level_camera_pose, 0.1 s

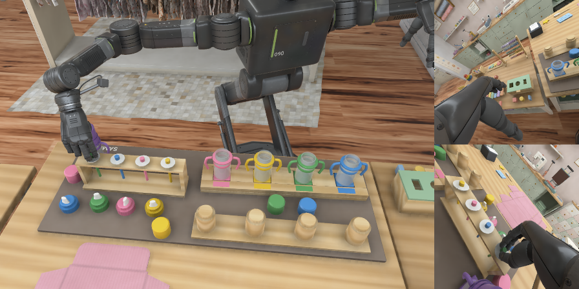R -371 713 672, 0 100 0, 36 0 -93, 7, tips 15 33 125, 24 55 126, 6 56 126, -10 41 66, -21 39 60. L 568 503 864, 0 100 0, -30 0 95, 96, tips 15 12 123, 21 -106 124, 4 -106 125, -13 -107 122, -28 -104 102. Base. Camera 855, 0 71 70, 100 1 0
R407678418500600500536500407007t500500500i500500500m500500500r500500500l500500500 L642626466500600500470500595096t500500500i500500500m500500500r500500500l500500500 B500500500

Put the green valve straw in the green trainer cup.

R407678418500600500536500407000t501511496i499497498m500496497r500500497l501501498
